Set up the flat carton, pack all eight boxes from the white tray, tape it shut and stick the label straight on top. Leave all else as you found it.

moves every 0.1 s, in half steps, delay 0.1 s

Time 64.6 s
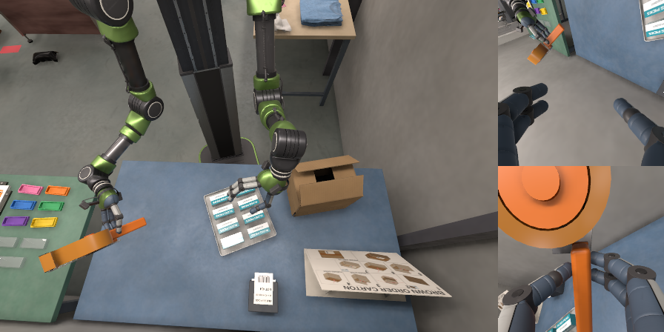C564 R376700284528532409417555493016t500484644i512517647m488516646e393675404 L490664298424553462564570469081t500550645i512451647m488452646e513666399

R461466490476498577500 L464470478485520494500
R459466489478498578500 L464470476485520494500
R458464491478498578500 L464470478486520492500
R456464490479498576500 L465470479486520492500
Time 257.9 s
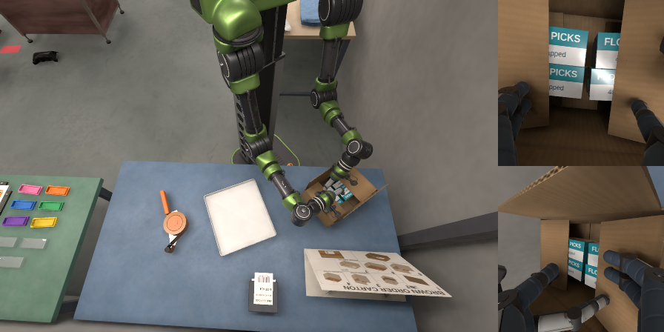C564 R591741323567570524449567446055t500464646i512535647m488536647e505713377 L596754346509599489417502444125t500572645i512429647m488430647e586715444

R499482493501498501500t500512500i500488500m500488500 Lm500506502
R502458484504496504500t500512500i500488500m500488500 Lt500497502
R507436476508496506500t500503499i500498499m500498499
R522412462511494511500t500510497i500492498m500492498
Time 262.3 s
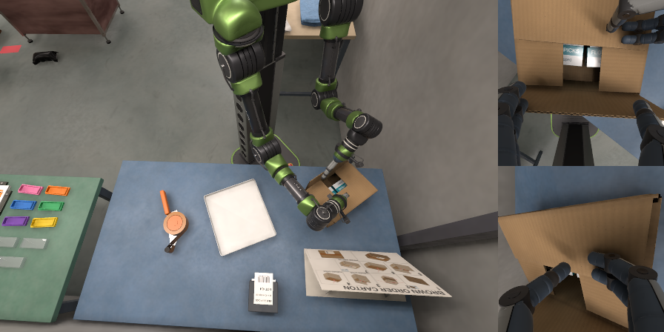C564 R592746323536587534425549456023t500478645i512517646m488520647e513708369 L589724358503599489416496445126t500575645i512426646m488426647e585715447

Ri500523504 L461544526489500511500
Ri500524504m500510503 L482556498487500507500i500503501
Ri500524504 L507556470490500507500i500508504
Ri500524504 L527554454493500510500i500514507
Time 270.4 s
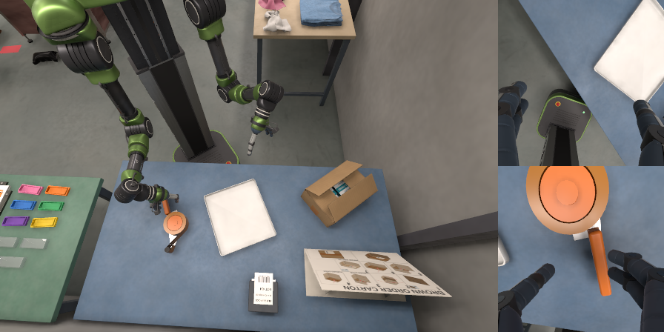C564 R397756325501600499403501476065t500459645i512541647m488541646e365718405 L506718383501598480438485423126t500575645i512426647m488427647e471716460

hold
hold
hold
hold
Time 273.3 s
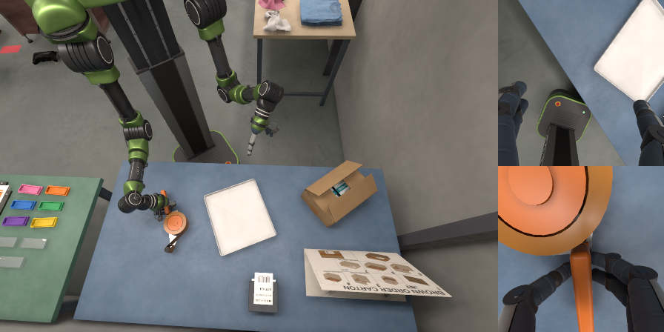C564 R392772322500600500407500463016t500484644i512517646m488517645e365717401 L507718383501598480438485423126t500575645i512426647m488427647e471716460

R499502501500498500500t500520491i500482494m500484494
hold
hold
hold
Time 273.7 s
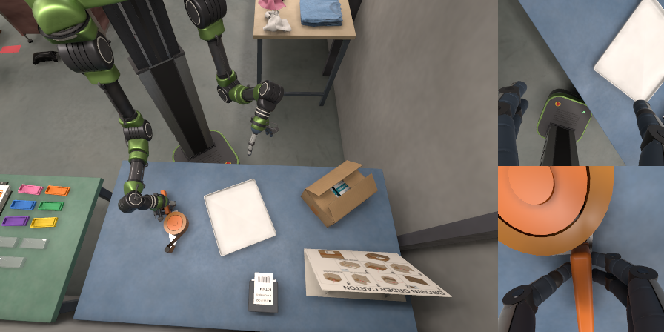C564 R392772322499600500407499463016t500484644i512517646m488517645e365717401 L507718383501598480438485423126t500575645i512426647m488427647e471716460

hold
R501500501501502499500
R504494501505506494500
R508484499511510488500
R514472496517516478500
R518460492524520470500
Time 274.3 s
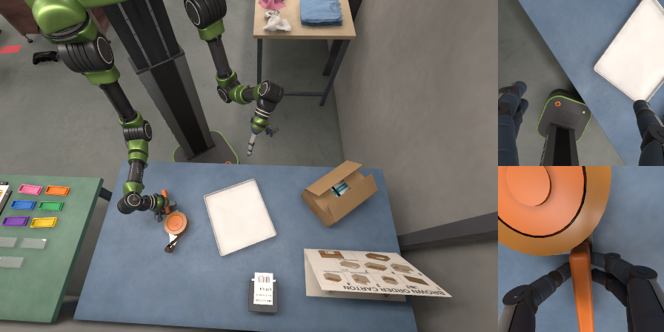C564 R394771321505600505406507468016t500483644i512517646m488517645e365717399 L507718383501598480438485423126t500575645i512426647m488427647e471716460

R521452489529524464500
R520448486533528463500
R517446483535530461500
R514446481535530461500
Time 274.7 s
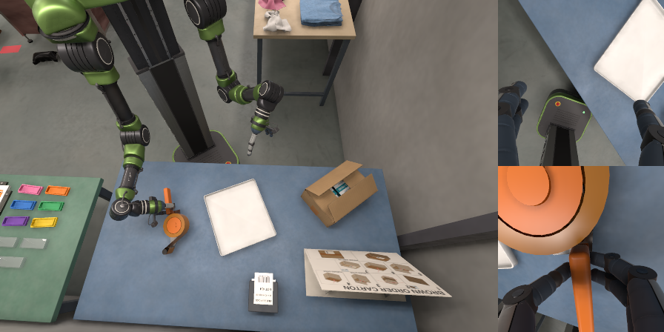C564 R398762319528594521406531487016t500483644i512517646m488517645e364715392 L507718383501598480438485423126t500575645i512426647m488427647e471716460

R511446478533530460500
R508446475533530460500
R503448473533530460500
R500452470533530460500
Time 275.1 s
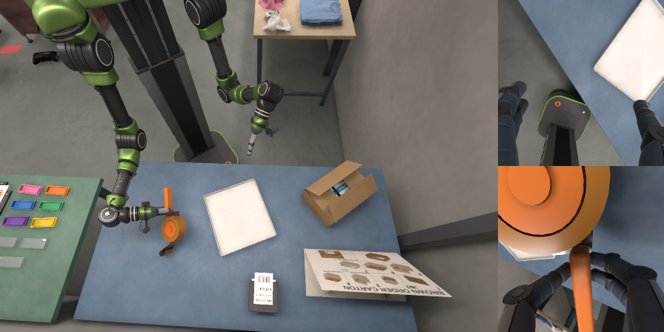C564 R400753315553579531416552512016t500484644i512517646m488517645e361713386 L507718383501598480438485423126t500575645i512426647m488427647e471716460

R495454469533530460500
R492456466535530461500
R488458465535530461500
R487462464533530460500
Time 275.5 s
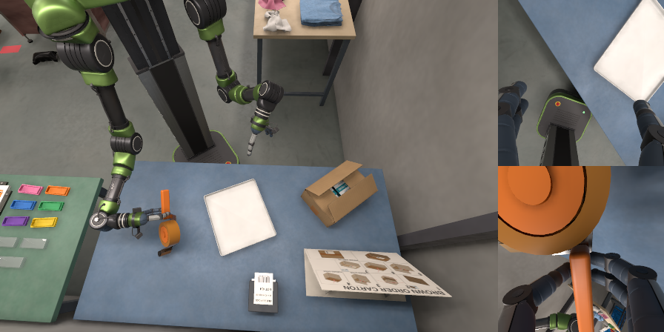C564 R400745309575557534434565538016t500484644i512517646m488517645e358711381 L507718383501598480438485423126t500575645i512426647m488427647e471716460

R484466464532530461500
R479468463532530461500
R478466467531526466500
R480462471528524469500
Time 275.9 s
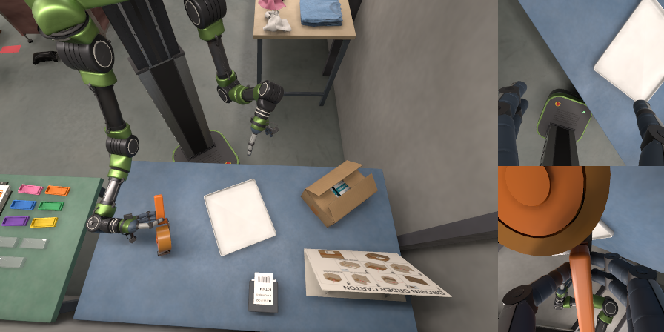C564 R397739302591531528458567561016t500484644i512517646m488517646e355710379 L507718383501598480438485423126t500575645i512426647m488427647e471716460

R485458478520518478500
R488456487512514484500
R494460495505508491500
R497466500t500519491i500480491
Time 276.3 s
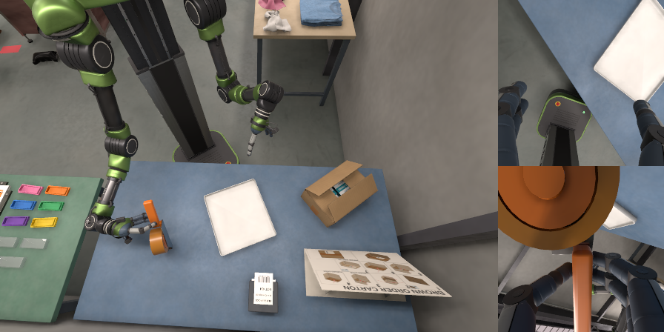C564 R395732298596518522471565571016t500484644i512518647m488517645e355711380 L507718383501598480438485423126t500575645i512426647m488427647e471716460

R500478503
R500486503
hold
hold
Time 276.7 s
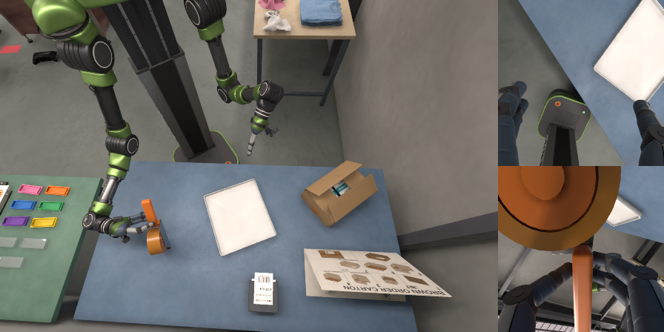C564 R394729298596518522472564571016t500484644i512518647m488517645e355711381 L507718383501598480438485423126t500575645i512426647m488427647e471716460

hold
hold
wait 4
R500494500498502496500 L497498497498506496500t500491500i500508500m500508500
R500490494500508494500 L495496490494512489500t500488500i500512500m500512500
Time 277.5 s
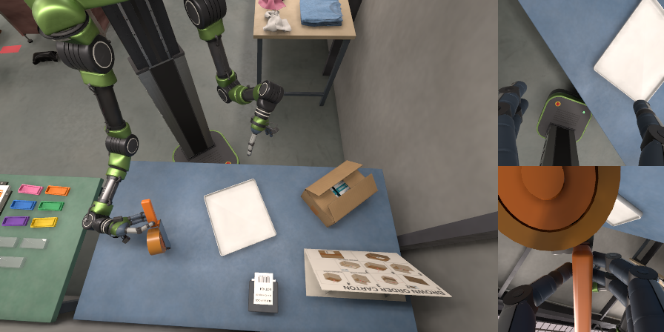C564 R394729298596517522472564571016t500484644i512518647m488517645e355711381 L507718383501598480437485424126t500573646i512429647m488428647e470716460

R496486486502516489500 L492492476488524481500t500488500m500511500
R494480476505522486500 L488488465484534473500t500489499i500510499m500511499
R493476469507528480500 L484484451479546463500t500489500i500510500m500511500
R492474464510534477500 L481482443476554457500t500488500i500511500m500511500
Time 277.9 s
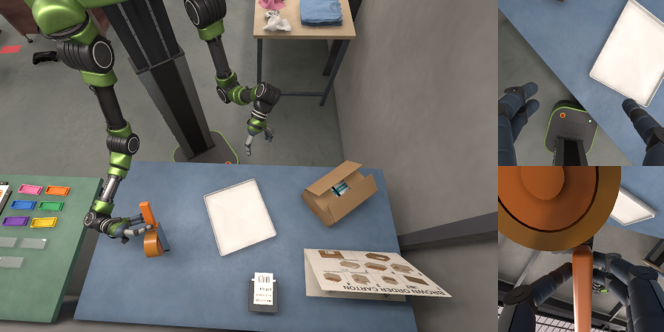C564 R394726294599509511486564576016t500484644i512518647m488517645e355712383 L505716377511595471422490438096t500557645i512443647m488444647e470716459

R489474461511536475500 L479482439475558453500t500488500i500511500m500512500
R488472460513538474500 L478482438475560453500t500489500i500511500m500511500
R488472460513538474500 L475480438473560452500t500497500i500502500m500502500
R488472460511538472500 L475480438473558452500t500489500i500508500m500508500
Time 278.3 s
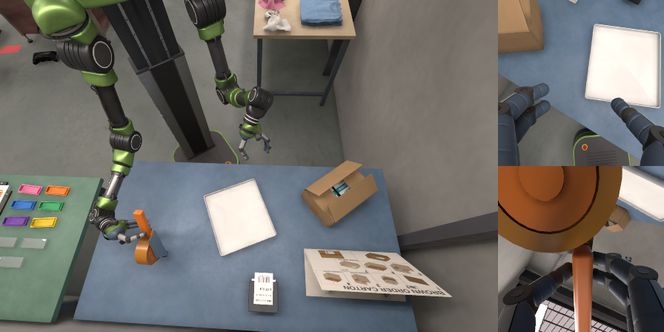C564 R392722286599494489513557581016t500485644i512519646m488517646e357714388 L502713365523584451405508469073t500545646i512455647m488456647e469716457

R486474461511536472500 L475478438474558451500t500499500i500500499m500501500
R484474461513536474500 L475478438474558451500t500491499i500507499m500507499
R482474463514534472500 L474476439476558449500t500502500i500501500m500500499
R481474464515534474500 L472478441476558449500m500499500
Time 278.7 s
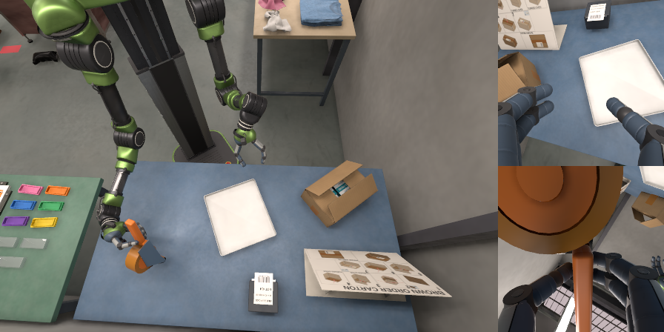C564 R389718278592480467538546580016t500485644i512518646m488517646e359715393 L498709353525568431406535500062t500539645i512459646m488460646e468715454

R480474466515532474500t500518493 L473476444477558450500
R481476467517532475500 L471476445479560449500m500499501
R480476469517528475500 L471474445479560449500
R478478470518526476500 L470474447480558447500
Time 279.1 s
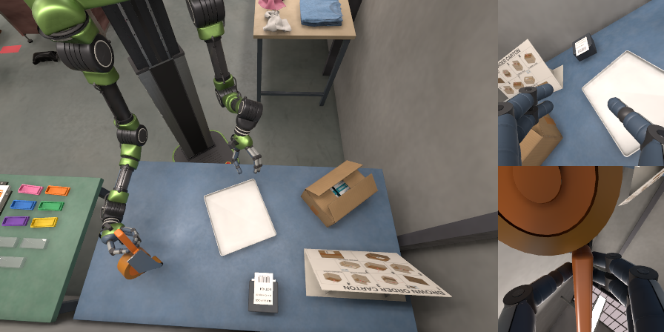C564 R385714271581472448559529575016t500484644i512518646m488517646e361716397 L492705342516551416426563524067t500542646i512458647m488458647e468714450

R477478472520522478500 L470474449481558449500
R476476473521520479500 L469472451481558449500
R476476476521518479500 L470472452481558449500
R475476477523514480500 L469472454483558447500
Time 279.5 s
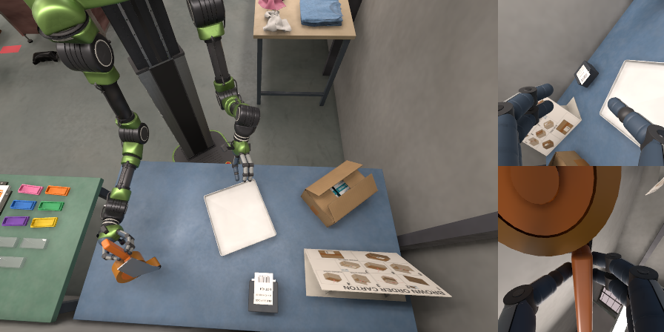C564 R380711265569470435571511570016t500484644i512518646m488517646e362717399 L487700332499539408460584536067t500542646i512458647m488458647e469712444

R475476477523512480500 L469472454483558447500
R473476479523512480500 L469472456484558446500
R473476482521512479500 L471472458484558449500
R475476483520512480500 L471474461486556450500
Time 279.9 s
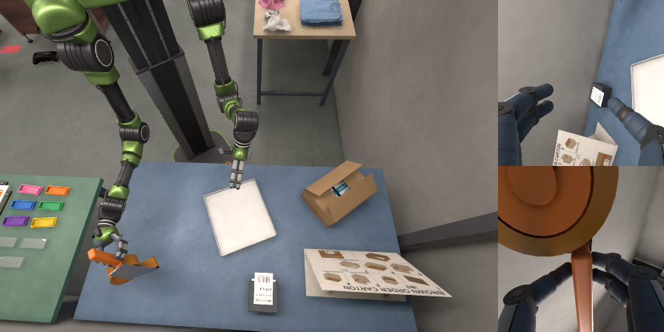C564 R376708260561472426576492565016t500484644i512518646m488517646e362717400 L481696324477534409503594534067t500542646i512458647m488458647e470709436

R476476484520512480500 L471472461486554450500
R476476484520510480500 L469472462484556449500
R474476485520512478500 L468470461483556447500
R472478486520512478500 L469472462483558447500
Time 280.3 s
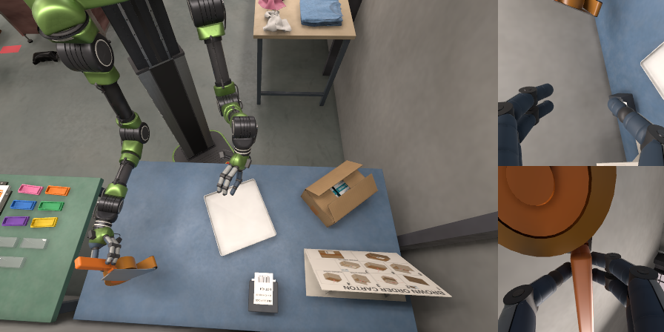C564 R372705257552475418578475557016t500484644i512517646m488517646e362717399 L475691316458536417540590518067t500542646i512458647m488458647e471704428

R472478486521512476500 L469472462481556446500
R474478487521510476500 L469472462481558446500
R475478489521508473500 L469472462481556446500
R474476490521506473500t500519491i500482493m500483493 L468470464484556446500
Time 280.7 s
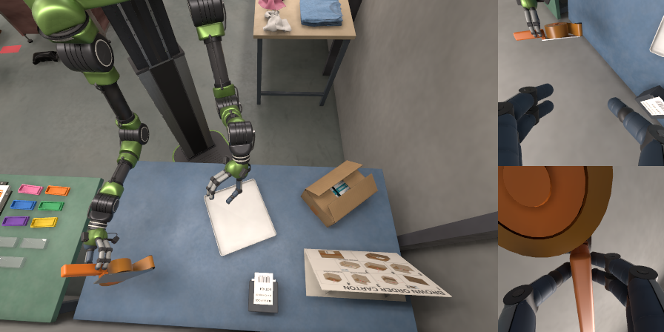C564 R367702254543479412576457548016t500484644i512517646m488517646e362716397 L469687309444544430569572490067t500542646i512458647m488458647e471698419

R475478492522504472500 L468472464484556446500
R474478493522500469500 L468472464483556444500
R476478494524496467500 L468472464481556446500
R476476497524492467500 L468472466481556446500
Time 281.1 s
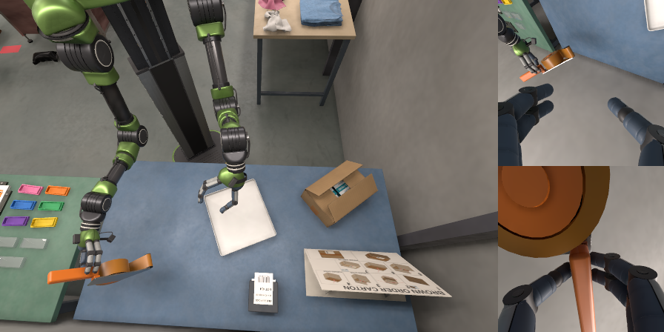C564 R362699252539484409567438540016t500484644i512516646m488517646e361715394 L463683302439558446579544458067t500542646i512458647m488458647e470691410

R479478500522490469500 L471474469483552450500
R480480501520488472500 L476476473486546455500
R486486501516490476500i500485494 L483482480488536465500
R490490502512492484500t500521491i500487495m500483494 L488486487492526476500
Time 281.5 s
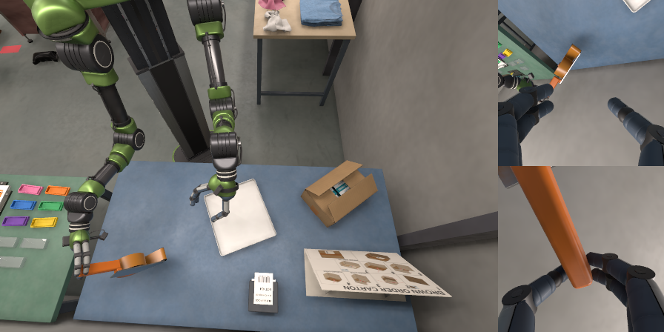C564 R358696251542488410553423535000t500496639i512505642m488506641e358714389 L459679297443570458572518433067t500542646i512458647m488458647e468684404

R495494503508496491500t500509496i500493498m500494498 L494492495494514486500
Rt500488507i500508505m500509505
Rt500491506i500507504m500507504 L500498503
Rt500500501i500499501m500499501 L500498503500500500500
